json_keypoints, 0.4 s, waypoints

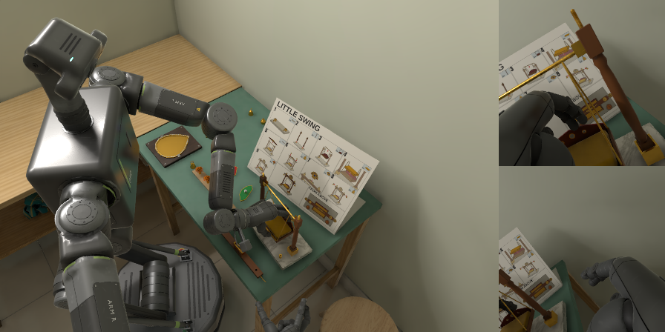R 423 -341 148, 11 94 -31, 99 -11 2, 96, tips 15 -11 123, 23 106 124, 6 105 126, -10 40 66, -22 39 60. L 464 -81 100, 47 4 -88, -80 -40 -44, 63, tips 15 -7 125, 23 -86 126, 7 -85 125, -10 -40 66, -21 -39 60. Base. Camera 297 -648 1110, 9 63 -77, 99 -13 0
{"right": {"points": [409.2, -454.6, 185.8, 365.2, -334.8, 147.3, 480.4, -348.0, 149.3], "thumb": [15.4, -11.4, 123.2], "index": [23.4, 105.6, 124.3], "middle": [6.0, 104.9, 125.7], "ring": [-9.9, 40.3, 65.6], "little": [-21.6, 38.9, 59.6]}, "left": {"points": [408.4, -85.8, 205.8, 430.9, -97.4, 81.4, 497.8, -64.5, 118.2], "thumb": [14.9, -7.4, 124.6], "index": [23.4, -85.8, 125.5], "middle": [6.6, -85.4, 125.4], "ring": [-9.7, -39.9, 66.0], "little": [-21.2, -38.8, 59.9]}, "base": [0.0, 0.0, 0.000]}

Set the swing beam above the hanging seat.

{"right": {"points": [381.6, -428.9, 191.7, 348.3, -317.2, 141.3, 431.0, -321.6, 145.1], "thumb": [14.6, 10.2, 124.4], "index": [23.3, 83.6, 125.4], "middle": [6.1, 83.4, 124.9], "ring": [-10.0, 40.2, 65.4], "little": [-21.3, 39.0, 59.7]}, "left": {"points": [375.4, -101.0, 226.0, 397.9, -112.7, 101.6, 464.9, -79.7, 138.5], "thumb": [15.0, -7.9, 124.6], "index": [23.4, -86.0, 125.5], "ring": [-9.8, -39.9, 65.9], "little": [-20.9, -38.7, 60.0]}, "base": [0.0, -0.1, 0.000]}
